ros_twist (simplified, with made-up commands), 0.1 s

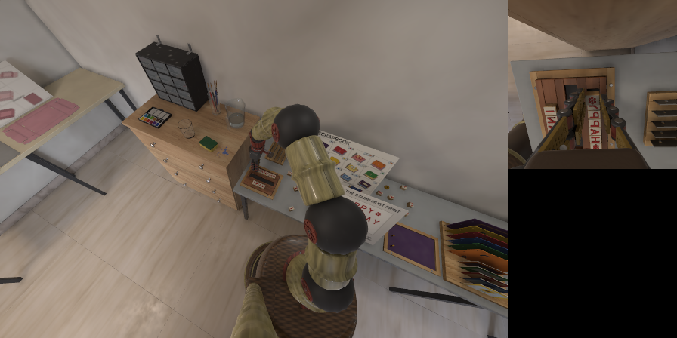R 584 249 67, -5 1 -100, 94 -34 -5, 25. Base. Camera 46 203 959, 50 6 -86, 12 -99 0

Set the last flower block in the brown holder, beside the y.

twist: {linear: {x: -0.005, y: 0.001, z: -0.024}, angular: {x: 0.00, y: 0.00, z: 0.00}}
gripper: {position: 0.020}
cmd_vel: {linear: {x: 0.000, y: 0.000}, angular: {z: 0.00}}
